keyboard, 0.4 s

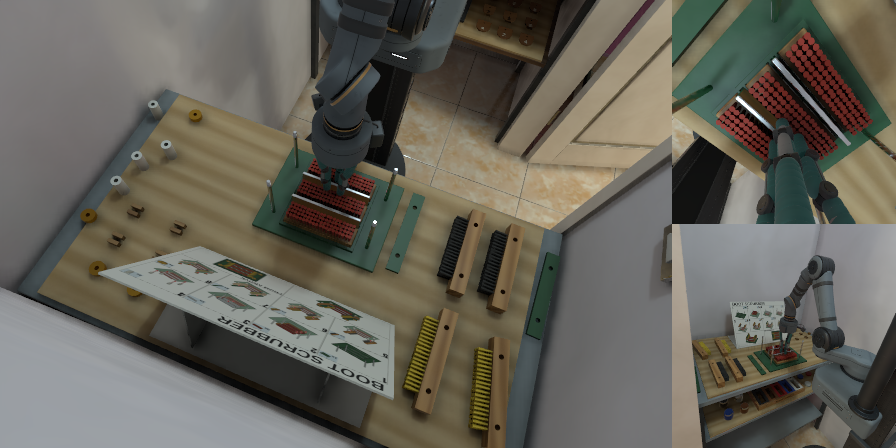R 40 763 434, 0 100 0, -37 0 -93, 19. Base. Camera 838, 5 91 41, 100 -5 0

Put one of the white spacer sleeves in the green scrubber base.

> r10 x1
